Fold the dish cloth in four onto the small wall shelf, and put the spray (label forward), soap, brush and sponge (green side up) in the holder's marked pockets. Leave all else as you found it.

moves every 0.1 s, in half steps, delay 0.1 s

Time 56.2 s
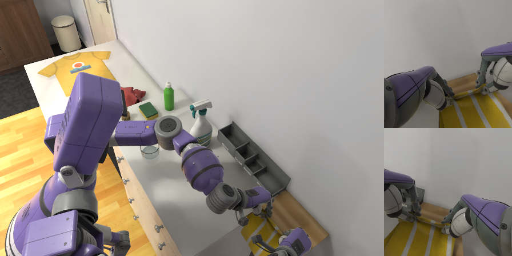C548 R580719335507590543586473542000t515535625i524549625m506551625r490543556e489680271 L568718354541590487424527441001t515463624i524450626m506444623r490457556e485682408

R557528536508506487500 L558528538508496487500
R553524534506506488500 L555526537506496488500e500534483
R552524532505504489500 L552526537506496488500e500536478
R544520528506504491500 L546524531505498489500
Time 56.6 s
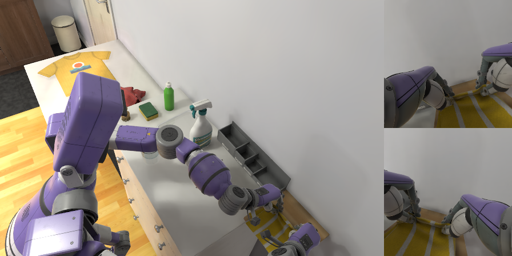C548 R593725343517586548585463537000t515535625i524549625m506551625r490543556e498689284 L581724362549587494429536440000t515462624i524450626m506444623r490457556e485691403

R535516522504504492500 L536518524506498491500
R518508512 L519512513
hold
R500498500
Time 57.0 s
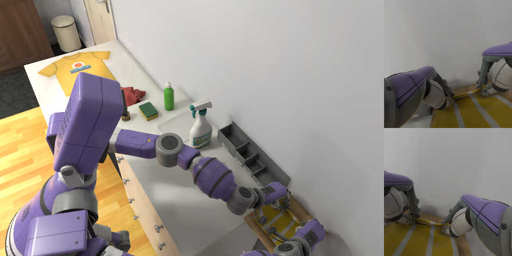C548 R599727347521585549584459535000t515535625i524549625m506551625r490543556e500693290 L587727366553585497431541440000t515462624i524450626m506444623r490457556e484693399

hold
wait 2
L501502502
hold
hold
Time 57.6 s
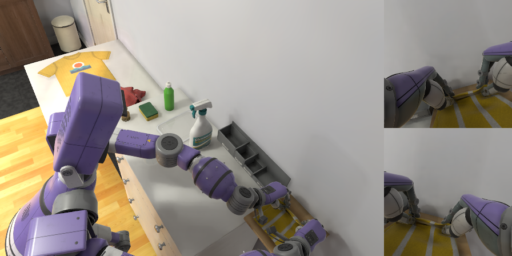C548 R599727347521585549584459535000t515535625i524549625m506551625r490543556e500692290 L587727366553584497432541440000t515462624i524450626m506444623r490457556e484693399

hold
R503498500t501513496i499495498m500499499r500500501 L502498503t501491497i498507498m499500500r500500501
R507496503t500503498i501507502m500507500r500498504 L505496504t501500499i500496500m500494501r500501504
R508496504t500492499i501516501m501516501r500497507 L508494504t500511500i501485500m500488502r500501505
R507496503t500488499i500517500m500518501r500499506 L508496504t500514500i500482501m500487502r500503507
R505496504t500487500i500517499r500499506 L505494504t500513500i500482499m500491501r500502507
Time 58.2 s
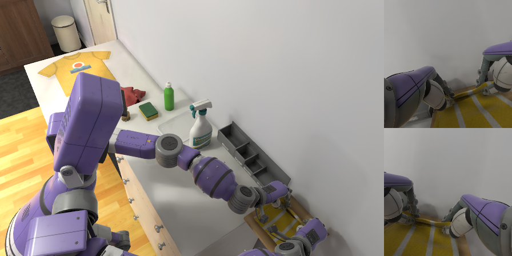C548 R600727347521585549584459535005t515536624i524554627m506557625r490541559e500693292 L588727367553585497432541440006t515464624i524447627m506439624r490458559e484693399

R505496504i499510499m500506500r500500504 L504496502t500507500i499490499r500501505
L504496502t500502500
hold
R500500500r500500501 L500500500
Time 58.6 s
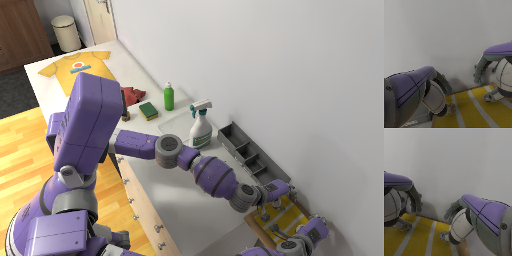C548 R601726348521585549584459535032t515523624i524570625m506570625r490540565e501692294 L589726368553585497432541440032t515477624i523430626m506430625r490460566e484693398

hold
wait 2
L499482498
R500496500 L497462500
R499482498 L494444499
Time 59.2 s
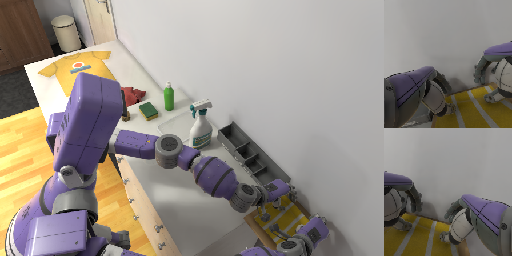C548 R601726348521585549584459535033t515523624i523570625m506570625r490540566e501692294 L589725368553585497432541440032t515477624i523430626m506430625r490460566e484692398

R496466498 L488440501497500502500
R496450498 L465436505491504511500
R491442497500498503500e497458492 L439442513488508521500e503456588
R477436494495494511500 L422446520483512529500e495456601
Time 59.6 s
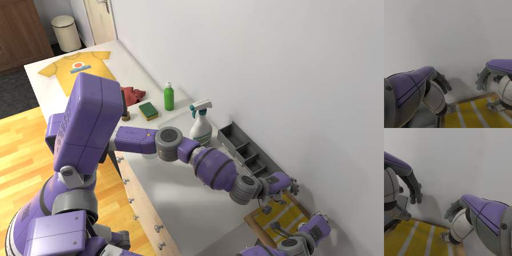C548 R600718348521584549584459535033t515523624i523570625m506570625r490540566e500687292 L584712368549587493429536439032t515477624i523430626m506430625r490460566e485683409

R460438489488492518500 L414450523481514533500
R447448483484490526500 L415446528483514531500
R440454481481488528500 L422436535487512526500
R434454485482484527500 L440420544494506519500
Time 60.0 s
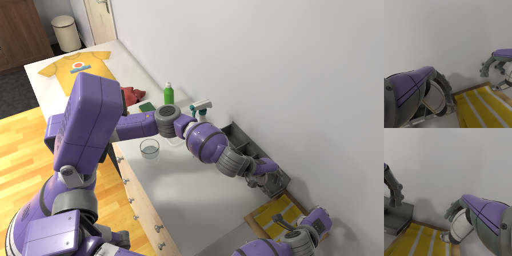C548 R591707345506590543587474543033t515523624i523570625m506570625r490540566e498675289 L566701373530593479419514444032t515477624i523430626m506430625r490460566e483677427

R426450488483480521500 L457412550501504512500e480448538
R416444495485472510500 L463406555504502509500
R413442502489468498500 L462410561506502508500
R410438507492464491500e465466454 L459418570505500507500
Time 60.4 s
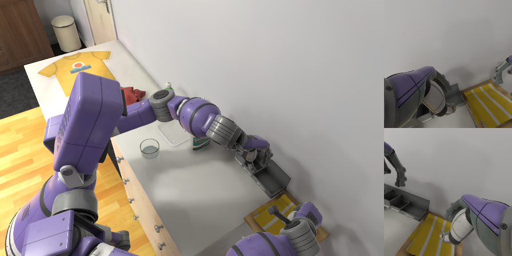C548 R577698343491594533583489555033t515523624i523570625m506570625r490540566e495669285 L558685382523595478417508445032t515477624i523430626m506430625r490460566e479669432

R411440508492464489500 L453432576505500507500
R409440510494464487500 L448450587505500507500
R412442510495464489500 L446466591506502508500e459486567
R412440510495464489500 L444480595506502508500e454494574
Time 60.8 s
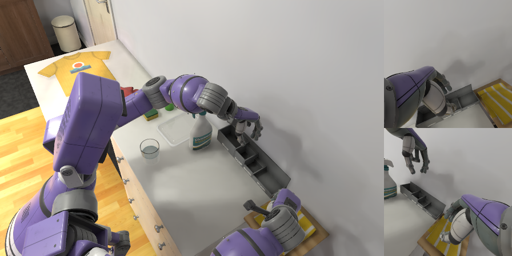C548 R559686344492597525566487574033t515523624i523570625m506570625r490540566e488663276 L548671397519596481416506446032t515477624i523430626m506430625r490460566e473663442

R412440510495464489500 L441490594505500507500e453502572
R415442508495466489500 L439496598505500507500e448508573
R424448506495468489500 L441498597505500507500
R441458507497476492500 L442500599505502507500
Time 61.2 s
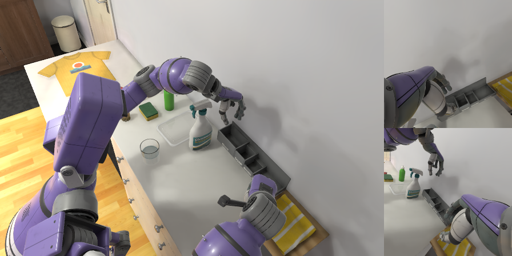C548 R541674345494598519545486588033t515523624i523570625m506570625r490540566e483660271 L536668417515598484416504447032t515477624i523430626m506430625r490460566e464663458

R460474506497484495500e492484499 L442502599505502507500
R482488503 L443502596505500507500
R494496502500496500500 L443502596505500507500
L441506597505500507500
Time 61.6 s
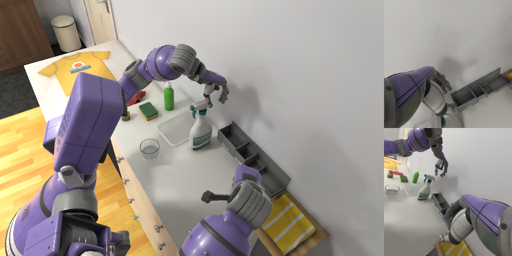C548 R533668346497599516533486593033t515523624i523570625m506570625r490540566e481657270 L524668438511599487415503447032t515477624i523430626m506430625r490460566e451666471

L443506596505500507500
L446508591505500507500e433514537
L449508584505502507500
L461506563
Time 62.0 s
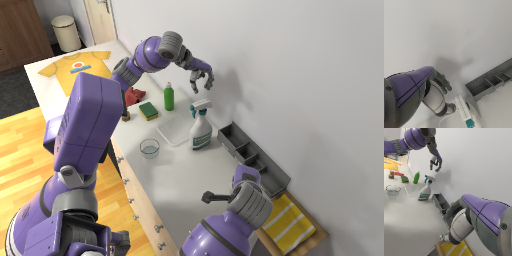C548 R532668346496599516533486593033t515523624i523570625m506570625r490540566e481657270 L512669458507599491415501448032t515477624i523430626m506430625r490460566e438670480

L474504543502500503500
L489502520
hold
L500500500
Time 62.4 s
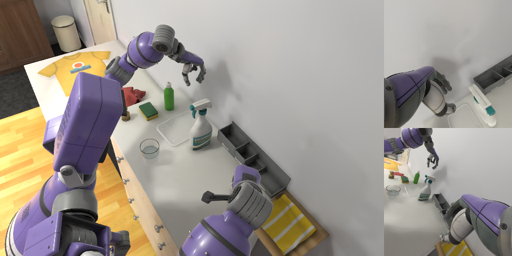C548 R532668346496599516533486593033t515523624i523570625m506570625r490540566e481657270 L506670467505600492415500448032t515477624i523430626m506430625r490460566e431672483

hold
hold
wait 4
B500501504
B500506514
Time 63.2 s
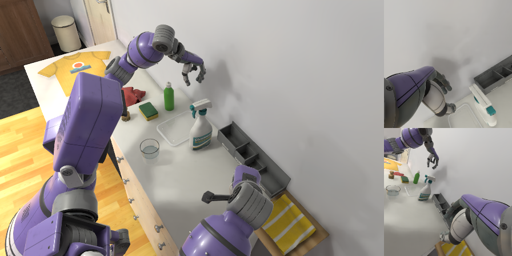C548 R532668346496599516533486593033t515523624i523570625m506570625r490540566e481657270 L506670467504600492415500448032t515477624i523430626m506430625r490460566e431672483

B499512530
B498519546
B498524560
R498498504 B498528569
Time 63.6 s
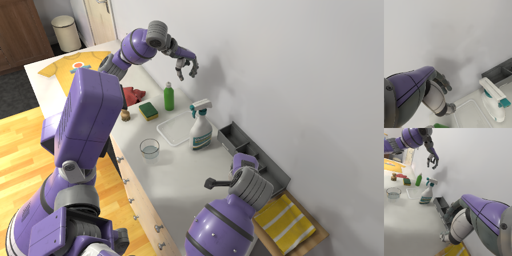C548 R532668359495599516526486596033t515523624i523570625m506570625r490540566e486657280 L496670478505600493419500442032t515477624i523430626m506430625r490460566e421672489

B497529575
B497529574
B497529573
B498526566
